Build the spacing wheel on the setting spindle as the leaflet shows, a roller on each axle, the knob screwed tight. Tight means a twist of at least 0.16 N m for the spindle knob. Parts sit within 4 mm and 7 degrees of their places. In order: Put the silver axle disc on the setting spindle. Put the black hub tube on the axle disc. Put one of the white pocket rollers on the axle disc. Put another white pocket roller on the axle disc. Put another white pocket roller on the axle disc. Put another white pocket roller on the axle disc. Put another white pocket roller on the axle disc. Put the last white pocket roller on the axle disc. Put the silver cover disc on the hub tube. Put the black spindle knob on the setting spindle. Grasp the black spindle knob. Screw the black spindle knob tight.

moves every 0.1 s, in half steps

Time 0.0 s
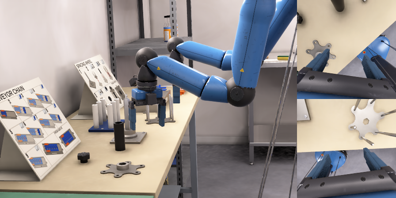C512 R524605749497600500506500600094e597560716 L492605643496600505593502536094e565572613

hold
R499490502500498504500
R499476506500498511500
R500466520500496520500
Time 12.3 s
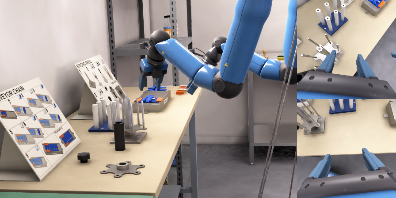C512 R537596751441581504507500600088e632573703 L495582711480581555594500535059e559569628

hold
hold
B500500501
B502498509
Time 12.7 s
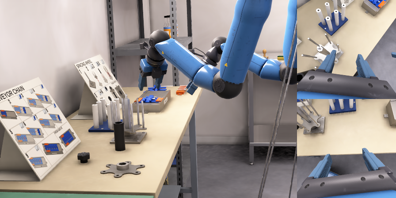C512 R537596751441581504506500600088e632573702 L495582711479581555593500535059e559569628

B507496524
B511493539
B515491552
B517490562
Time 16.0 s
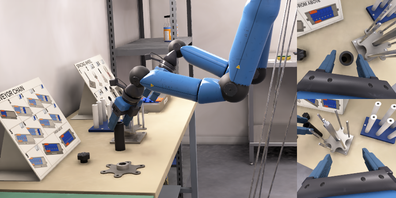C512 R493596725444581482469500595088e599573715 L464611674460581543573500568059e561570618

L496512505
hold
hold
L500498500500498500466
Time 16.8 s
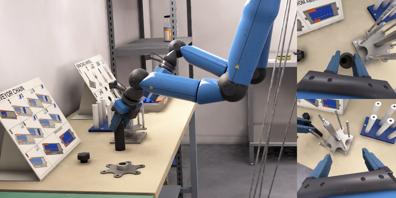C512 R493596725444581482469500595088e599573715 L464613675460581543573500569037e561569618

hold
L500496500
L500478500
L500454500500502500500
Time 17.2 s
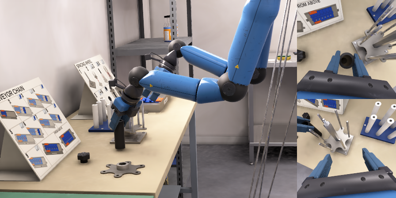C512 R493596725444581482469500595088e599573715 L464609675460581543573500569037e561569618

L501428503500504500500
L502406510500508500500
L506400522500510500500
L508400536500510500500
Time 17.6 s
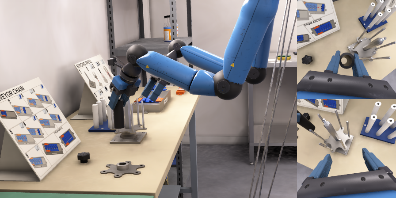C512 R493596724444581482469500595088e599573715 L465590678462581545576500564036e557568620

L510406546500510500500
L512408553500512500500
L513418565500512500500
L516430574500512500500
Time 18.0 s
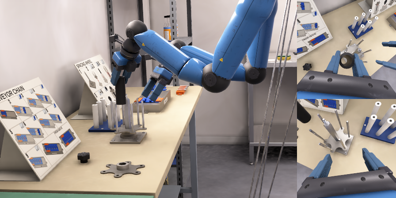C512 R493596725444581482469500595088e599573715 L467571691466581548582500558036e549563627

L518450584500512500500
L518472584502510501500
L514488567502508501500
L510496546500506500500
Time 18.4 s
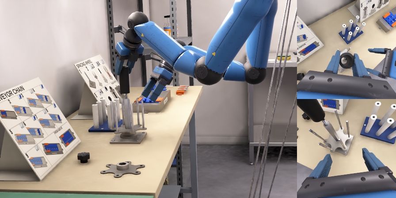C512 R493596725444581482469500595088e599573715 L470565707469581550586500552037e545558637

L506498522
L502500505
hold
hold
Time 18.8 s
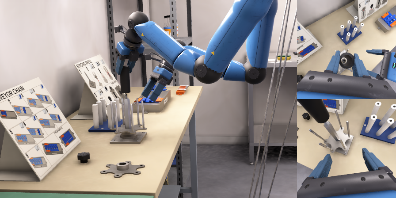C512 R493596724444581482469500595088e599573715 L471565709470581550586500551036e544557638

hold
hold
L503516499
L503532499501500498500
L501536498
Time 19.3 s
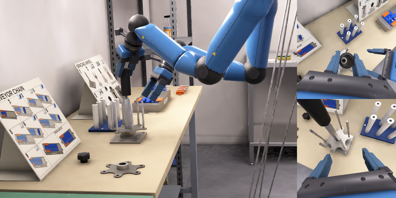C512 R493596725444581482469500595088e599573715 L471569709470581550586500551036e546558637

L501532498
L500538500
L500552500
L502568501
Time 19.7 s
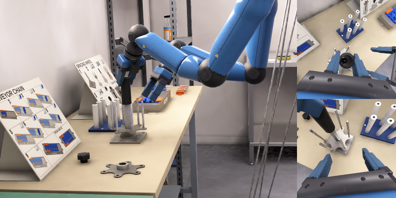C512 R493596725444581482469500595088e599573715 L471579709471581550586499551036e548560635

L503580499
L501580498
L501574498
L501558498
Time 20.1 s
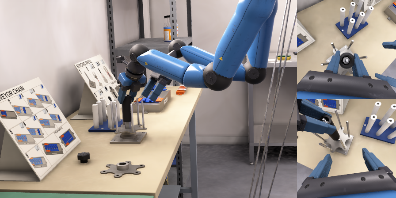C512 R493596725444581482469500595088e599573715 L471596709471581550586499551036e552563633

L500540500
L500520500
hold
hold
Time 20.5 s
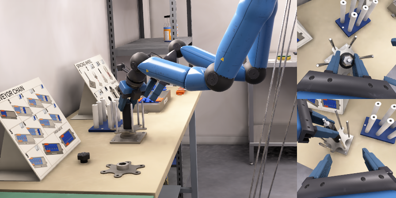C512 R493596725444581482469500595088e599573715 L471602709470581551586500551036e552563632

R485502515501502498460 L503500499500500500515
R467504531502506496460
R441504544501508494460 L500500500
R422506549501510492460
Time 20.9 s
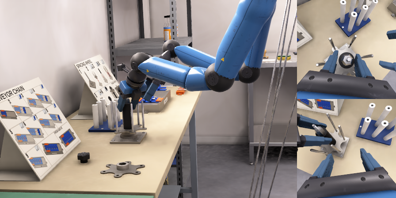C512 R486597730446583484472500596070e591572718 L471602709470581551586500551052e553564632

R410504546502512490471
R407504543502514490500
R409502539504512491500
R416500533503510493500 L500496500
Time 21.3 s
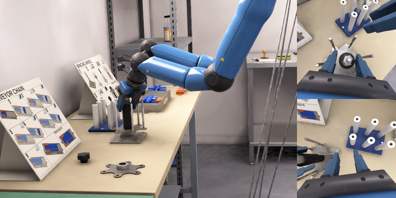C512 R466598740451587490481500598041e569564724 L471602709470581550586500551051e553564632

R435500524502510494500 L504478495
R457500514 L507456488
R480498506501502498500 L511432481
L514420469500498500509
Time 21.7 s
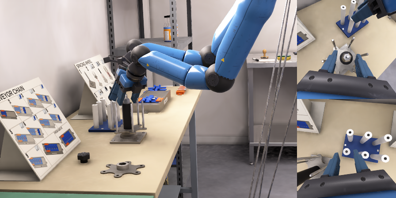C512 R455599744454589493485500599041e558557727 L472593707470581551586500551051e553564631

L510452441498496499500
L504496415498494499500
L499524402500492500500
L497536401500490500500
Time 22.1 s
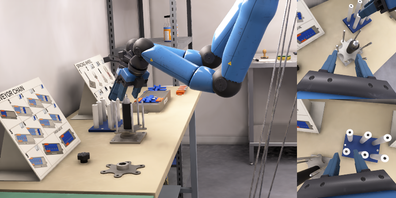C512 R455598744454589493485500599041e558558727 L474589690468581549584500555051e558568623

L499538402500490500500
L499536402500492500500
L501536402500490500500
L500536404500490500500
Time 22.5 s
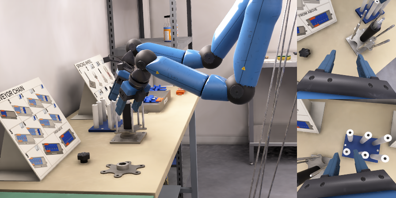C512 R455598744454588493485500599041e558558727 L474597668465581547579500561060e567571614

L498536403500492500500
L497538401500490500500
L499538402498490499500
L501538402498490499500
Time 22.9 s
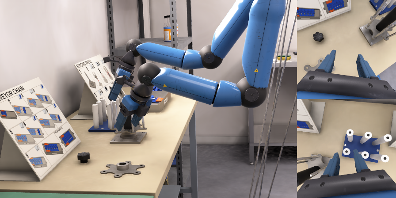C512 R455598744454588493485500599041e559558727 L473606646462581544575499566060e574573609

L498536403499490502500
L500536404499492502500
L501534409500492500500
L501530418500492500500
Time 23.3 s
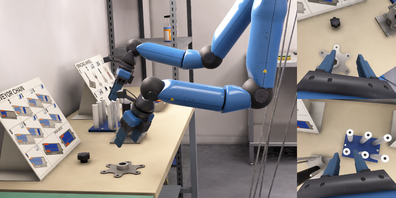C512 R455598744454588493485500599041e559558727 L473613625458581542570499571060e577573606

L499524436498492499500
L500518454
L500508476
hold
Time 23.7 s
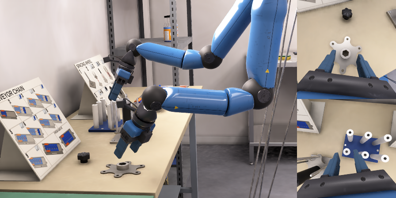C512 R455598744454589493485500599041e559558727 L473618614457581540568500573060e577573605

hold
hold
R494514499
R487530499
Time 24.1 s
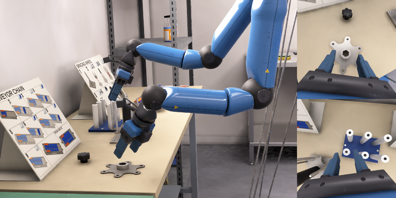C512 R455600744454588493485500599041e558557727 L473617614457581540568500573060e577573605

R482542496
R480546496
R484540497501502503500 L500500500
R489528500
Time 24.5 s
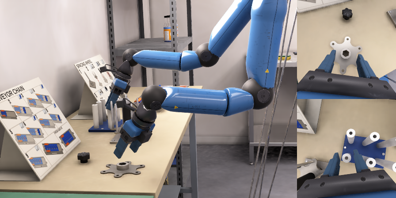C512 R451609743454588493486500599041e555555727 L473617614457581540568500573060e577573605

R496512500500500500500
hold
R500500500
R500500500500500500469
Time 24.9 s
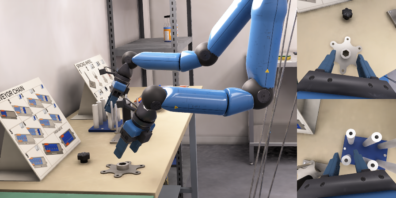C512 R450611743454588493486500599041e554555727 L473617614457581540568500573060e577573605

hold
hold
R502500501
hold
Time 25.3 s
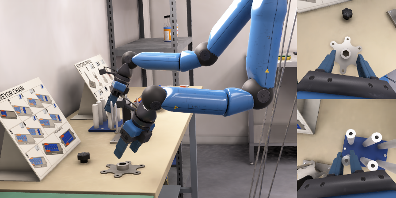C512 R450611743453588493486500599022e554555727 L473617614457581540568500573060e577573605

hold
R500498500
R500482500
R501460498
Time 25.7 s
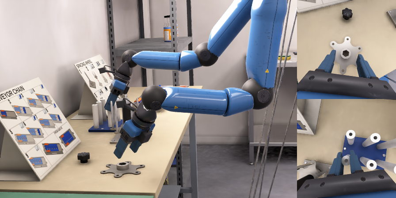C512 R450608743453588493486500599022e554555727 L473618614457581540568500573060e577573605

R502438490500496500500
R504422476500492500500
R507422455500484500500
R508430436500476500500
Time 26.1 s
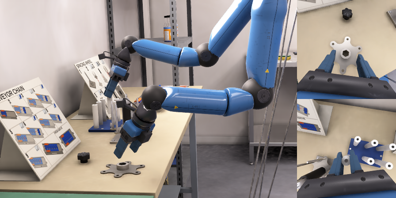C512 R451592736454588490477500597022e555555725 L473617614457581540568500573060e577573605

R509434425500472500500
R509436423500470500500
R509438423498468499500
R511440424498468499500
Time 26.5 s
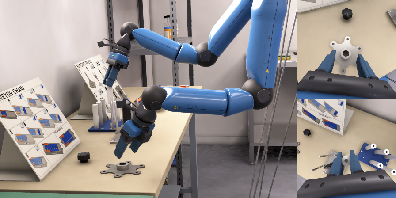C512 R453579720458588479456500590022e553554721 L473618614457581540568500573060e577573605

R511450430500470500500
R509466439500472500500
R506486457498478499500
R503500477498486499500
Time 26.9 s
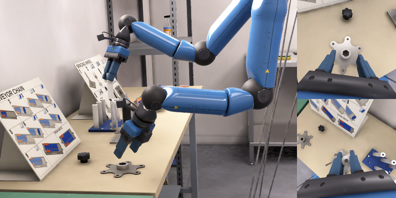C512 R455573708462588472440500580022e550553718 L473617614457581540568500573060e577573605

R501504492500492500500
hold
hold
hold
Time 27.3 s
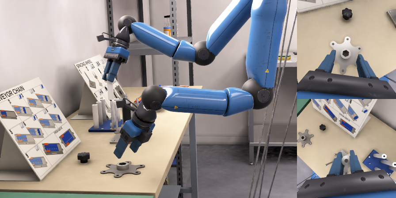C512 R455573708463588471438500579022e550553718 L473617614457581540568500573060e577573605

R500510500
R500522500
R502532501
R502544501
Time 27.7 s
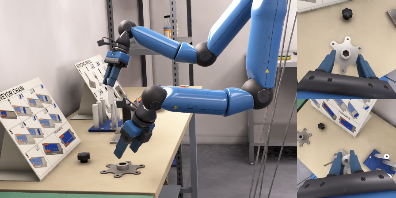C512 R455579708463588471438500579022e552554718 L473618614457581540568500573060e577573605

R500562500
R500576500
R502580501
R502574501
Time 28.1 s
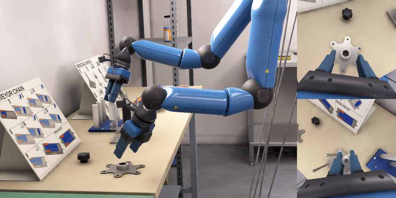C512 R455596708463588471438500579022e555556717 L473617614457581540568500573060e577573605

R500556500
R500536500
R503518499
hold
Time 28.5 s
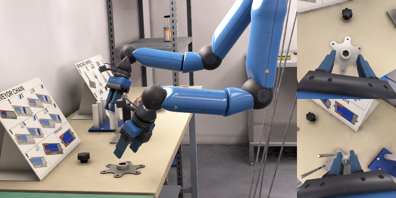C512 R455603708463588471438499579022e556557717 L473617614457581540568500573060e577573605

hold
R500500500
R500500500500500500514
hold
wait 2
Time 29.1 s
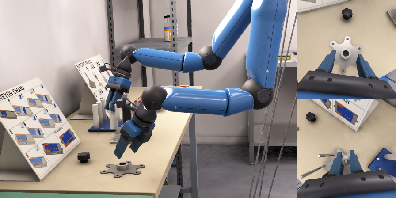C512 R455603708463588471438499579029e557557717 L473617614457581540568500573060e577573605

hold
hold
R502496501
R504478502
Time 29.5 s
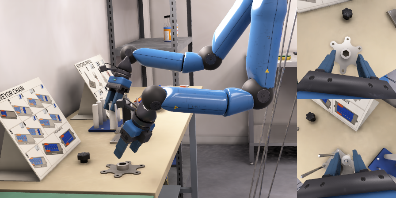C512 R455602708463588471438499579036e557557717 L473618614457581540568500573060e577573605

R506456507
R510432517500504500500
R512424533501510498504
R508458562500520496500
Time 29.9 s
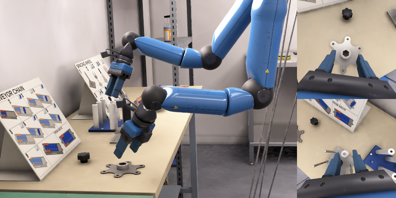C512 R457588714462589474443499582037e557557719 L473617614457581540568500573060e577573605

R502500586501530494500
R500522596502536494500
R499524598502536494500
R499522598502536494500
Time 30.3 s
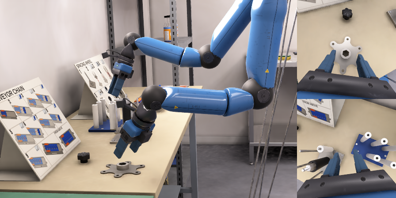C512 R457593735460591485466501594040e557557724 L473617614457581540568500573060e577573605

R500520596502536494500
R504522591502534494500
R503520584502532494500
R502516566502524496500
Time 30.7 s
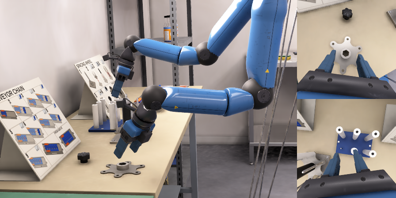C512 R457597754462592496491501600040e555554730 L473617614457581540568500573060e577573605

R500510546503516497500
R501504522503510499500
hold
R501500498500500500500
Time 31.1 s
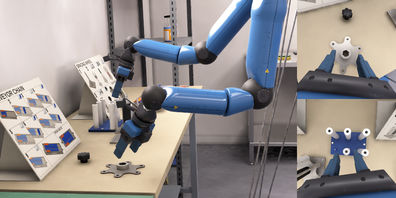C512 R458598758462593499497500600040e555553732 L473617614457581540568500573060e577573605

hold
hold
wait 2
R496514500
R491530500
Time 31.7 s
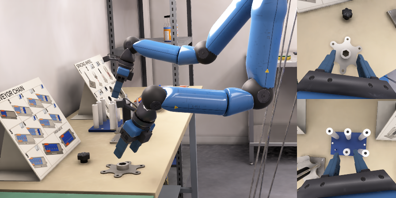C512 R457600758462593499497500600040e554553732 L473617614457581540568500573060e577573605

R487542501
R485548500
R487542499
R489528500
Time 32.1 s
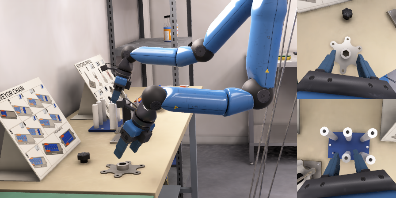C512 R454609758463593499496500600040e551551733 L473617614457581540568500573060e577573605

R496514498
hold
hold
R500500500500500500470
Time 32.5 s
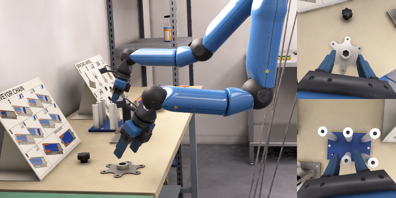C512 R453611758462593499496500600040e551550733 L473617614457581540568500573060e577573605

hold
hold
hold
hold
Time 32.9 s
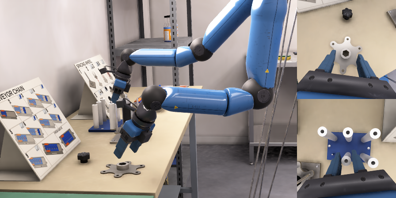C512 R453612758462593499496500600025e551550733 L473618614457581540568500573060e577573605

hold
R502494501
R500478500
R501460498
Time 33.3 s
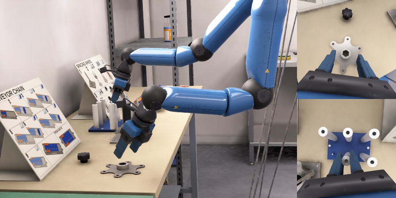C512 R453610758463593499496500600022e551550733 L473617614457581540568500573060e577573605

R501436487500498500500
R503420473500496500500
R506420452500492500500
R508428436500488500500
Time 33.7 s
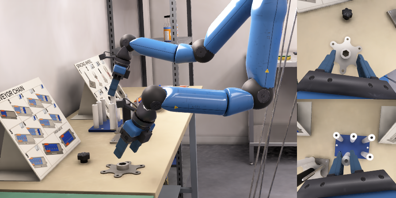C512 R454594752462592498493500600022e552552730 L473617614457581540568500573060e577573605

R509432425500488500500
R508436423499488497500
R507444418499488497500
R509450414500486500500
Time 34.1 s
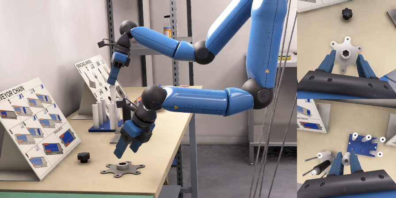C512 R456580736463593495484500599022e551553724 L473617614457581540568500573060e577573605

R511458409500486500500
R511468404498486499500
R510480402498486499500
R510490402500488500500
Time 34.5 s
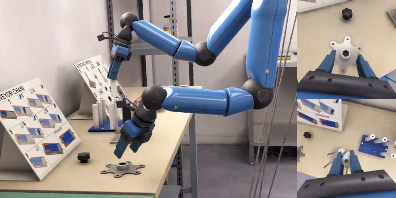C512 R458573715464593490474500597022e551553716 L473617614457581540568500573060e577573605

R510500406500488500500
R511506415500490500500
R508506436498492499500
R506504457498494499500
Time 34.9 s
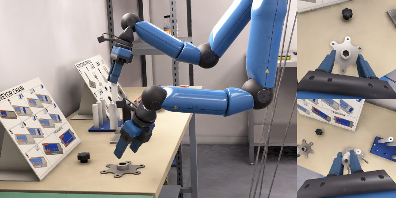C512 R460574697465593488467500594022e552554709 L473618614457581540568500573060e577573605

R502502479
hold
hold
hold
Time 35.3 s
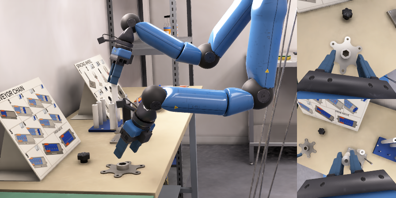C512 R460574694465593487466500594022e553554708 L473617614457581540568500573060e577573605

R500498500
R500504500
R500512500
R499526502
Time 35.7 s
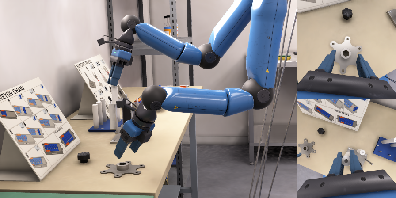C512 R460576694465593487466500594022e553555708 L473617614457581540568500573060e577573605

R501538503
R502554501501500503500
R500570500
R500580500
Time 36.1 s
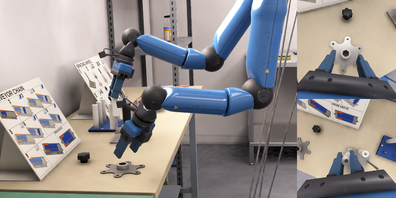C512 R460590694464593488466499594022e557558708 L473617614457581540568500573060e577573605

R500578500500500500500
R502566501
R502546501
R502528501
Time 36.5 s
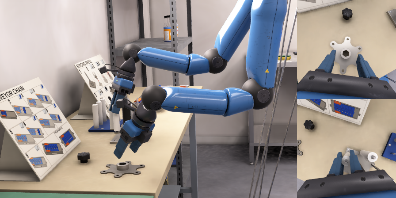C512 R460603694464593487466500594022e560560708 L473618614457581540568500573060e577573605

hold
hold
hold
R500498500500500500514
hold
